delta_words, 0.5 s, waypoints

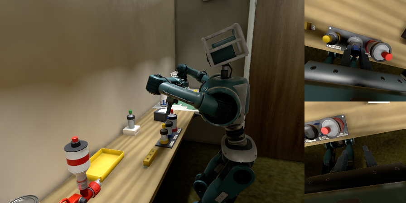R 205 363 1354, 0 100 0, 31 0 95, 40. L 86 419 1192, -25 96 8, 32 0 95, 21. Base. Camera 606, -1 28 96, 100 5 0

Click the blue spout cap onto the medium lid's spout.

R right 0 L right 1 down 11 away 1 tipaway 0 close 12 B500500500
